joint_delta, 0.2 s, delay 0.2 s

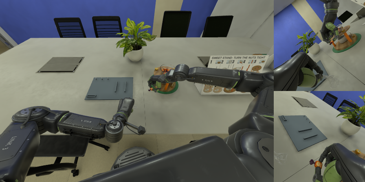R joints 83 71 -98 116 -108 40 -140, 454 -227 137, -9 26 -96, 96 29 -1, 5, tips 19 32 107, 18 61 109, 7 44 67, -10 42 60, -21 41 54. L joints 68 19 -108 128 -9 -83 93, 377 -71 121, 43 -24 -87, -76 42 -49, 0, tips 12 -46 123, 17 -57 127, 6 -45 63, -11 -43 56, -22 -42 51. Torso joints 392. Base. Head -16 50. Camera 96 -23 605, 61 -17 -77, -27 -96 0

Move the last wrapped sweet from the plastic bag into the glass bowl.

R554506534455522590507495t499504498i501496498m500500499r500500500l500500500 L584643523508697658435501t507473486i506538481m500500500r500500500l500500500 B500500500
